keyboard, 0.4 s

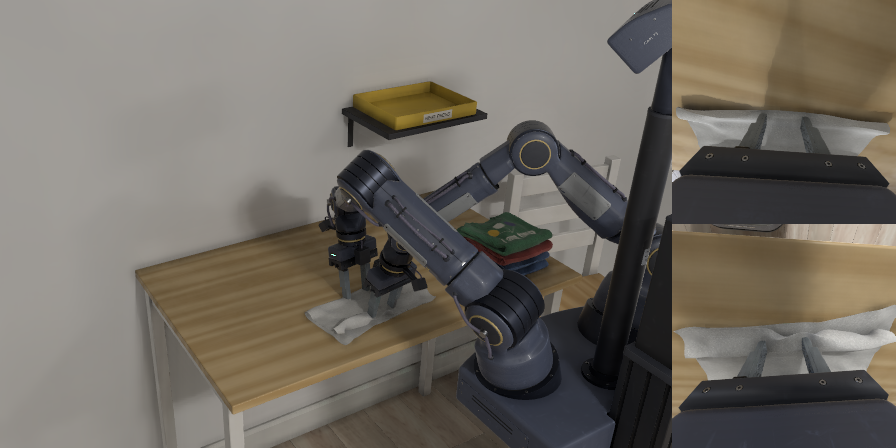R 122 967 1432, -14 97 18, -77 0 -63, 50. L 65 966 1502, 11 98 -14, 78 0 63, 49. Base. Camera 985, 1 47 88, 100 -2 0

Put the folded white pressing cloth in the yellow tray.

R> f4 L> d1 f5 s1
